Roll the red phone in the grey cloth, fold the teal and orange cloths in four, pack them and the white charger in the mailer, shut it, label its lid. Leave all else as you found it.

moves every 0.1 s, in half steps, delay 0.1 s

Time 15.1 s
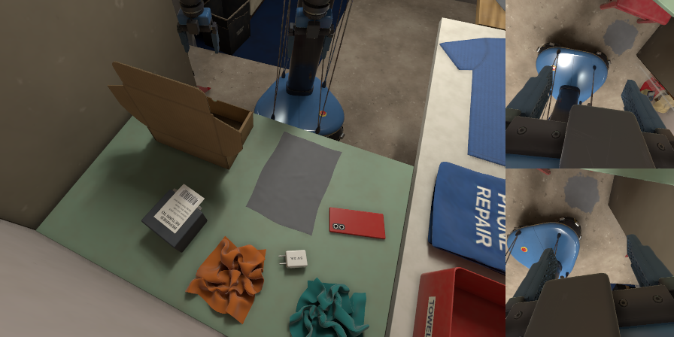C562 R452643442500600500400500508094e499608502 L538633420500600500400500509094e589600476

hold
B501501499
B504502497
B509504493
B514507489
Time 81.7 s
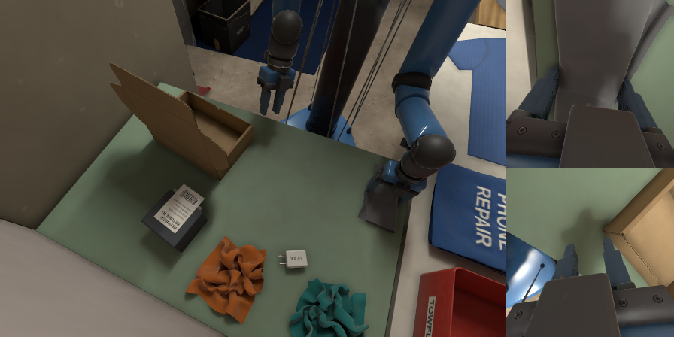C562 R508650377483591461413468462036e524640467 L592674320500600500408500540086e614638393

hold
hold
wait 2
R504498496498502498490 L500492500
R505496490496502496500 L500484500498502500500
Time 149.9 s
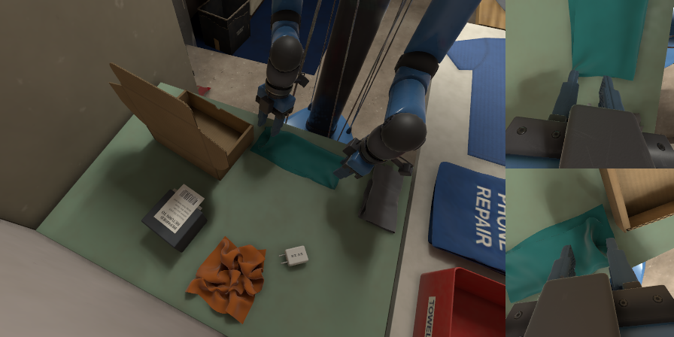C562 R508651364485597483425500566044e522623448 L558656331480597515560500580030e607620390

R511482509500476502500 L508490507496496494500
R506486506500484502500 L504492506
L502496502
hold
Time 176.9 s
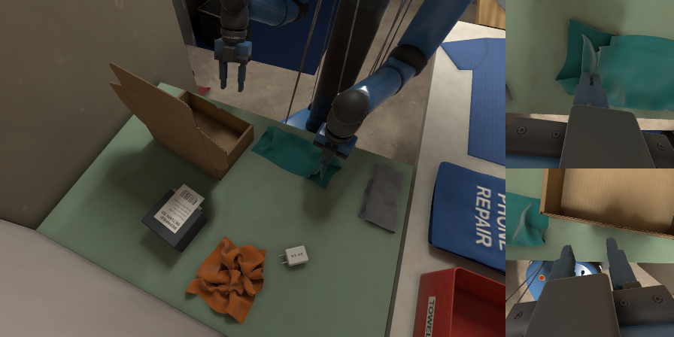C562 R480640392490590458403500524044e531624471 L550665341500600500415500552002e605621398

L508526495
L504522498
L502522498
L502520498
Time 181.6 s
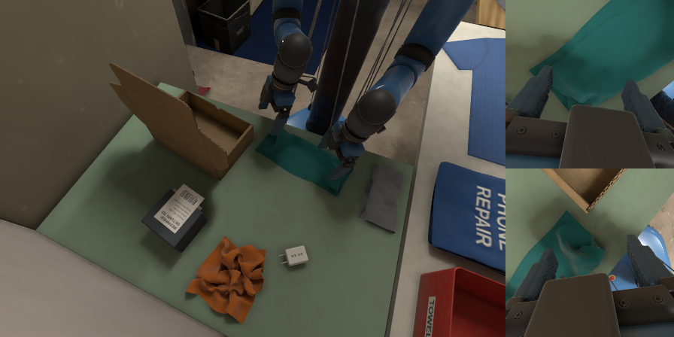C562 R508654372477597493472500596094e523624451 L550662340476597498488499599094e611623403

R502512494499532492500 L496498506501526508500
R502512494499532492500 L498500506503526508500
R504510496499530492500 L496500506503526508500
R504510496497532492500 L496500504501524508500
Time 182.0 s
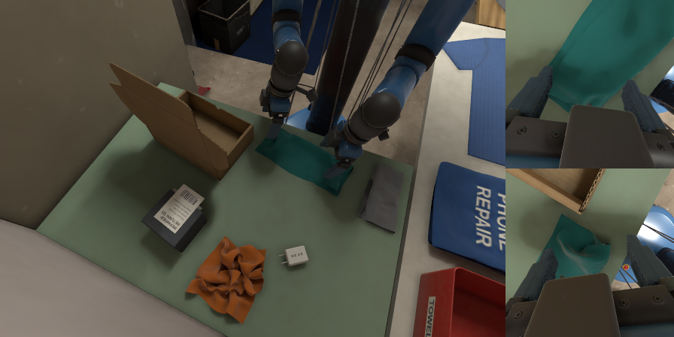C562 R508656371482598498496501600094e523623448 L549662341471596504509499600094e611623403

R502512496497532492500 L498502504501524508500
R502510496499532492500 L498502506502524506500
R502510496499532492500 L496500506502524506500
R502510496499530492500 L498502506503526508500
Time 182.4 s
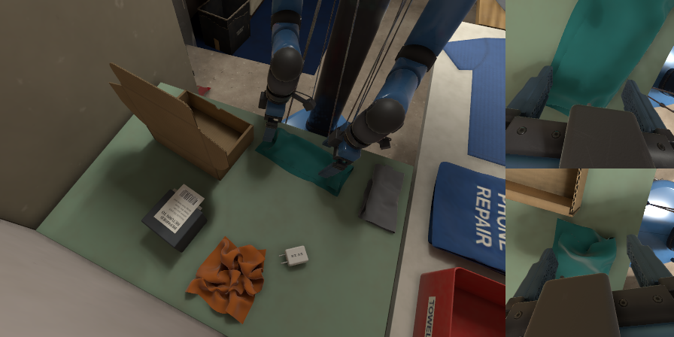C562 R509659370488599501520502598094e522623446 L548662343467594511527498596094e611623401

R502510496497530492500 L498504506503526508500
R502512498497532492500 L498504506501524508500
R502510498499530492500 L500504506500524506500
R500508498500524494500 L500504504502520506500
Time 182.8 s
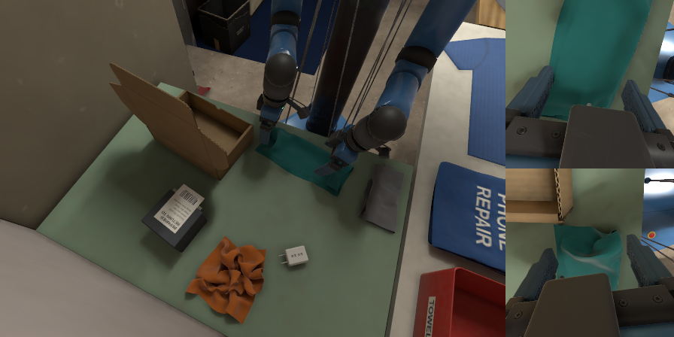C562 R509661369494600502543501590094e521623445 L548663344464592518545500589094e611623400

R500506498500516496500 L500504502502512504500
R500502498500508498500 L500502502500506502500
hold
hold
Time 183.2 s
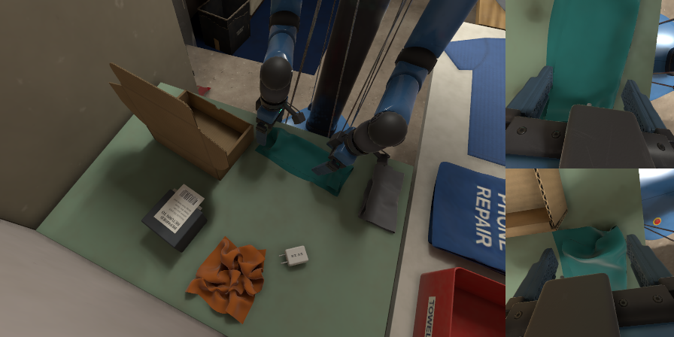C562 R509662369497600503552499585094e521622444 L548664344464591522553500585094e610622399

R508506497498502500500 L502504496
R515514491498504500500 L503512492500502500500
R517522489500504500500 L503520490500506500500
R515528489498504500500 L503524490
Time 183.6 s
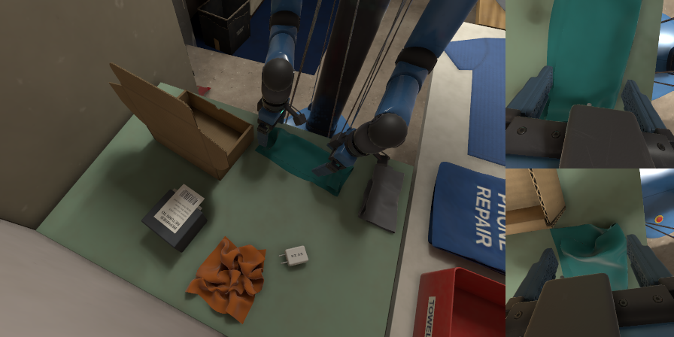C562 R510664368497600502554500584094e521622444 L548665344464591522553500585094e610622398

R510534495 L502526494500502500500
R502534500 L502524498
R500528500 L500518500
R500520500 L500514502
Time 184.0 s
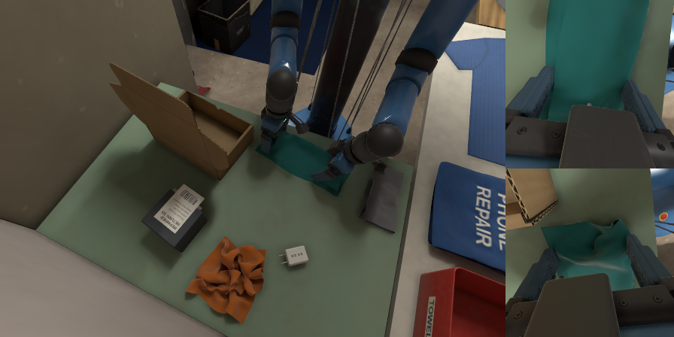C562 R513671366497600501555501583094e522623445 L549671342465591524555500583094e610622397

R500512502
L500502500
hold
R500498500
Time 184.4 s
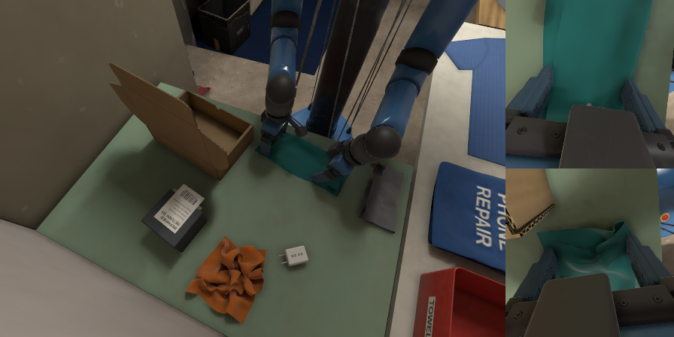C562 R512674366497600501555501583094e522623445 L549672342465591523555500583094e610622397

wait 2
R500500500
R500502500 L500502500
L500504502
L498504502
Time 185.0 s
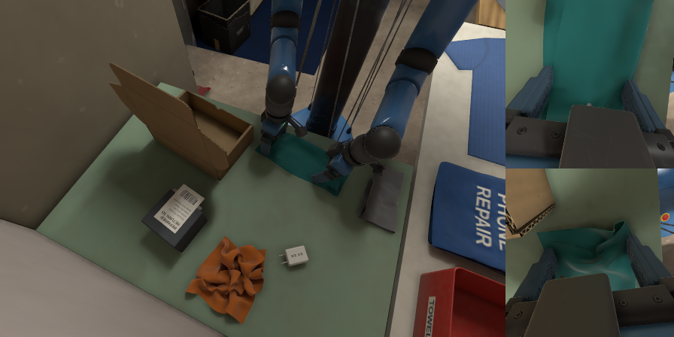C562 R512674366497600501555501583094e522623445 L549673342465591523555500583094e610622397

R500502500 L498504502
hold
hold
hold
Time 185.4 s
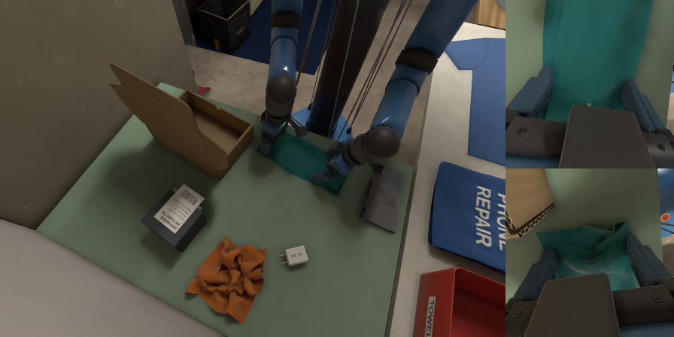C562 R513674366497600501555501583094e522623445 L549673342464591523555501583094e610622397

R500502498502498500500 L500504502502498498500
R497502492502494500500 L504504502502494498500
R495502486502490500500 L508504503502490500500
R495502482502486502500 L510504505502484500500
R495502478502482502500 L510506505502482500500
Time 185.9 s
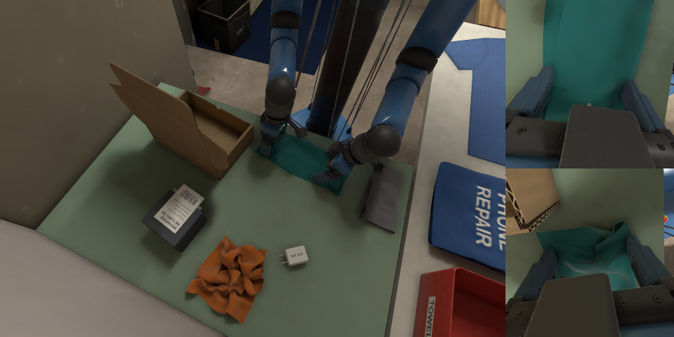C562 R512674365497600502550500586094e522622442 L549673343463591521550500586094e611623400

R495502478502480502500 L510506505502480500500
R497504478502480502500 L510508507502480498500
R499504478502480502500 L511508509502480498500
R499504478502480502500 L512508507502480500500
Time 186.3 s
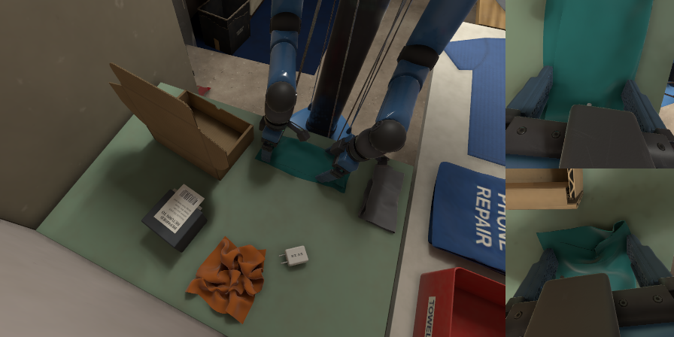C562 R511674360495600502537500593094e521621437 L551673344460590515537501593094e614623404

R500504476502482502500 L512508507502482500500
R500504476502482502500 L510510507502482500500
R502504476502480502500 L510510507502480500500
R503506480502482502500 L510510507502482498500
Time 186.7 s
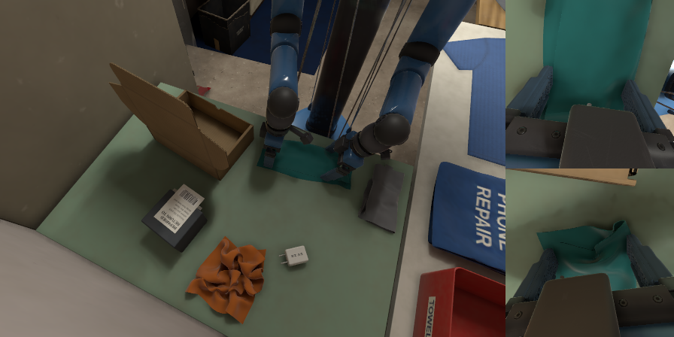C562 R511674356493600502526500597094e521620434 L553673345458590511526501597094e616624408

R503504484502486502500 L508510507502486498500
R501504490 L506508506
hold
L502508502502498500500
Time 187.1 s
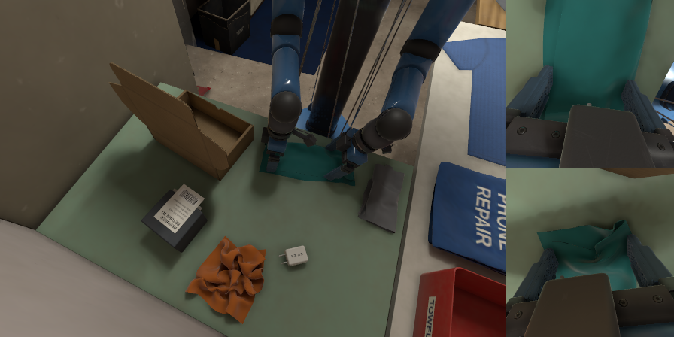C562 R511674352492600501516500599094e521619431 L555673346457590507516501599094e618624411

hold
hold
hold
R500506496502496500500 L504508502502496498500
R501504490502490500500 L508508503502492498500
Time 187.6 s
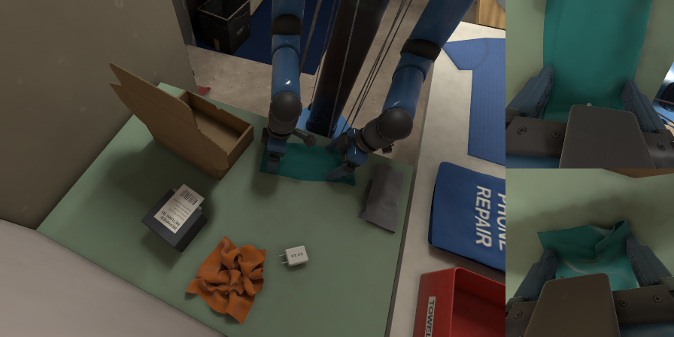C562 R511674352492600501516500599094e521619431 L555673346456590506516501599094e618624412

R505504484502486502500 L510508505502488498500
R507504478502482504500 L512508507504482498500
R508504473500478504500 L513510509504478500500
R510504473500478502500 L513510509502478500500
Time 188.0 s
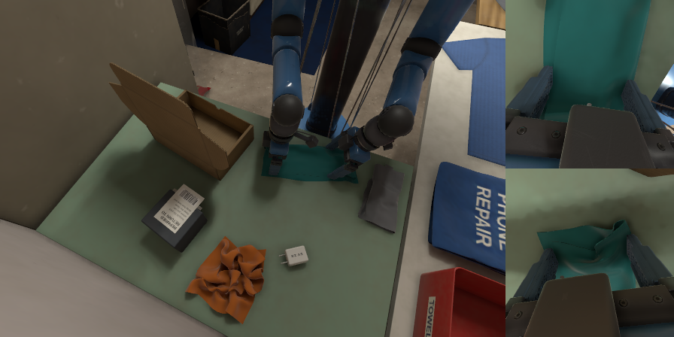C562 R512674348490599500504500600094e522617427 L556673346456590502505500600094e621624416

R512504473502478502500 L513510509502478500500
R512504471502478504500 L513512509504478500500
R514504473500478504500 L513512509504478498500
R516504473500478502500 L513512511502478498500
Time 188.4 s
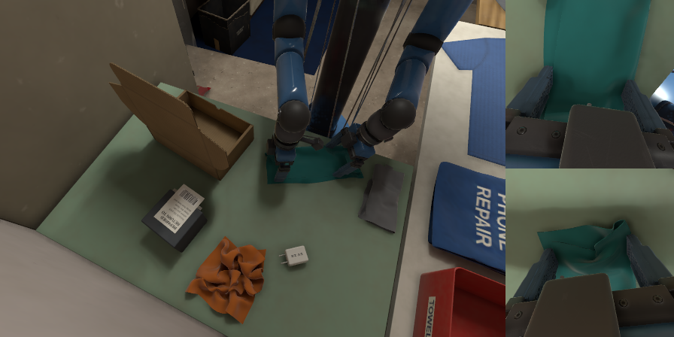C562 R515674343488599499488500599094e523615423 L559673348455589495488500599094e624624421

R516504473502478502500 L513512511502476500500
R518504473500478502500 L513512511504478500500
R520504473500478502500 L511512509504478500500
R520504475500476504500 L513512509502478498500
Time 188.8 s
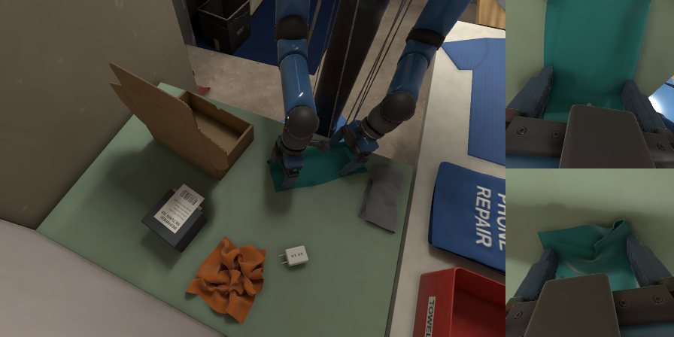C562 R519674337487599496472500596094e525613418 L561673349456589487472500596094e627623426

R522506475500476504500 L513512509502478498500
R524506474500478502500 L513512509504478500500
R524506474500478502500 L513512509502478500500
R524506474500478502500 L513514509502478500500
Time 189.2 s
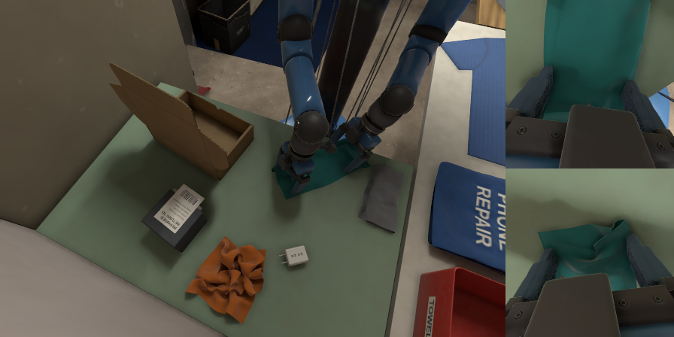C562 R523674332486599493456500590094e527611415 L563673350459589480457500590094e630622430

R527506476500478504500 L513514509504478500500
R529506476500478504500 L513514509504478498500
R529506478500478502500 L513514509502478498500
R531506478500478502500 L512514507502478500500
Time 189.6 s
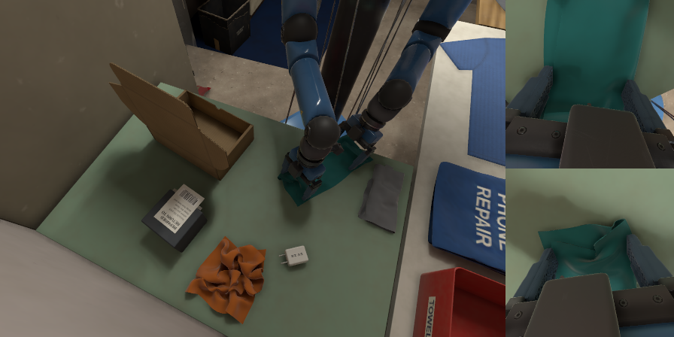C562 R529674327486598490442500582094e529608411 L565673352462589473443501582094e633622433

R531506480500480502500 L512514507502478500500
R531506480500480502500 L512514507502480498500
R533506480500480502500 L512514507504480498500
R533506480498480502500 L514512505504480500500
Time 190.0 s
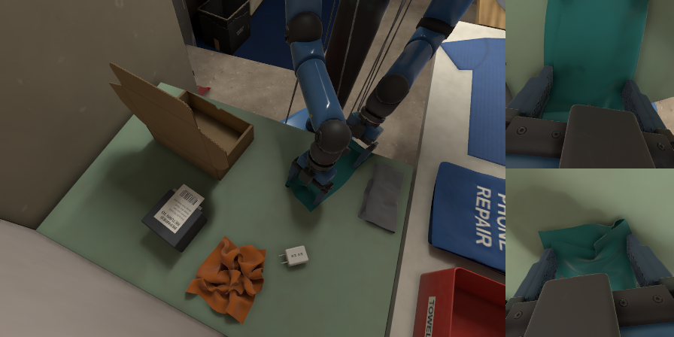C562 R535674322486598487431500572094e532605408 L567673353466588467431501572094e636621435

R533506482498480502500 L514512503502480500500
R533506482500480502500 L512514503502480498500
R533506482500480502500 L512512503502480498500
R533506482498480502500 L514512503502480500500
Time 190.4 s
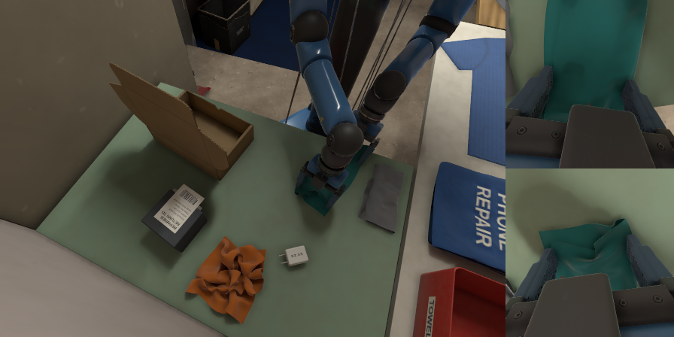C562 R542674318487598484421500561094e535603405 L569673353471588462421501561094e638620435

R533506484498480502500 L514512501502480500500
R535506486498482502500 L512512501502482498500
R535506486500482502500 L512512501502482500500
R535506486500482502500 L514510501502482500500
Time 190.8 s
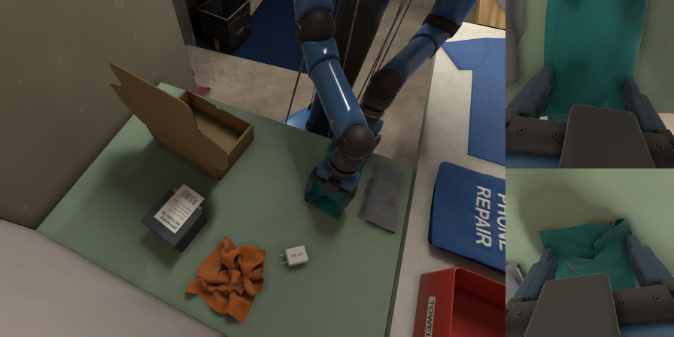C562 R549674315489597480413500549094e538600402 L571673353476588458413501550094e640620435

R531506488498484502500 L512510499502484498500
R522504493498488500500 L510510499502488500500
R514504495 L506510500502492500500
hold
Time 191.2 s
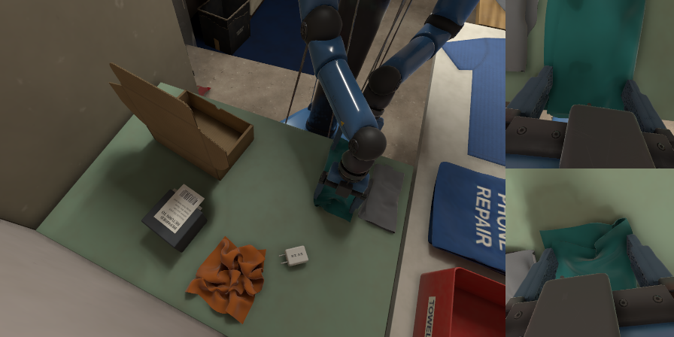C562 R554673313491597478409501541094e540598401 L572673353480588456409500542094e641620435

R502506498500498502500
hold
hold
R502502500502500500460 L504508500502498500472
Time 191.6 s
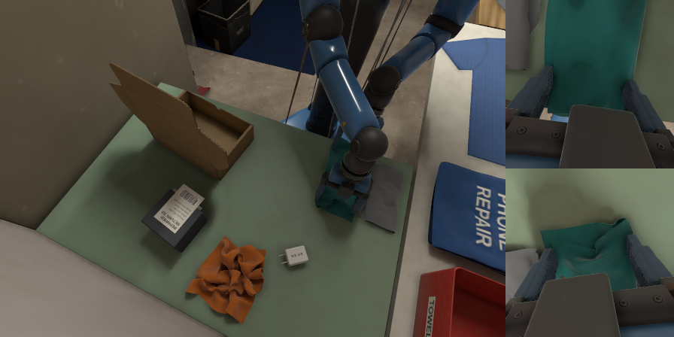C562 R555673313491597478408500539094e540598400 L572673353481588456409500541094e641620435

R502484500502500500490 L504496502
R498462502500498502490 L502484502500500498500
R483446515496492502460 L498472498492506499500
R464440532492486503460 L498468494486512499500
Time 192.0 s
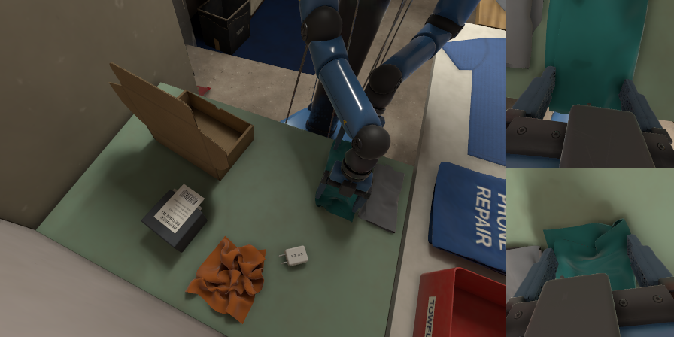C562 R555670313491597478408500539088e540599402 L573671353482588456408501540080e641620435

R445444552490484503460 L498476494484514499500
R434454560492484505460 L498482494482514499500
R432466558492482505473 L498490496482512497500
R435474554492480503500 L498496496484512497500
